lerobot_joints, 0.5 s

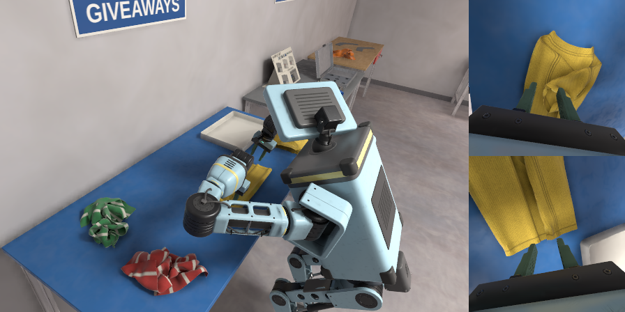R joints 130 54 -92 128 79 -86 -13, 471 -215 869, 28 0 -96, 96 -4 28, 40. L joints 132 42 -92 131 87 -89 -1, 419 149 876, 19 0 -98, 98 1 19, 40. Torso joints 309. Base. Camera 0 958 1694, 38 -74 -56, -86 -50 8
{"right_j1.pos": 129.8, "right_j2.pos": 53.7, "right_j3.pos": -92.1, "right_j4.pos": 127.9, "right_j5.pos": 79.2, "right_j6.pos": -85.6, "right_j7.pos": -13.2, "right_grip.pos": 36, "left_j1.pos": 132.3, "left_j2.pos": 42.5, "left_j3.pos": -91.8, "left_j4.pos": 131.2, "left_j5.pos": 86.9, "left_j6.pos": -88.9, "left_j7.pos": -0.8, "left_grip.pos": 37, "t1.pos": 308.8, "forward.pos": 0.0, "left.pos": 0.0, "turn_left.pos": 0.0}

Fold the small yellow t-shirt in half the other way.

{"right_j1.pos": 136.2, "right_j2.pos": 48.7, "right_j3.pos": -87.8, "right_j4.pos": 121.1, "right_j5.pos": 97.5, "right_j6.pos": -94.4, "right_j7.pos": -3.4, "right_grip.pos": 39, "left_j1.pos": 136.7, "left_j2.pos": 43.4, "left_j3.pos": -87.9, "left_j4.pos": 121.3, "left_j5.pos": 101.0, "left_j6.pos": -94.0, "left_j7.pos": -13.9, "left_grip.pos": 37, "t1.pos": 309.1, "forward.pos": -0.1, "left.pos": 0.1, "turn_left.pos": 0.0}
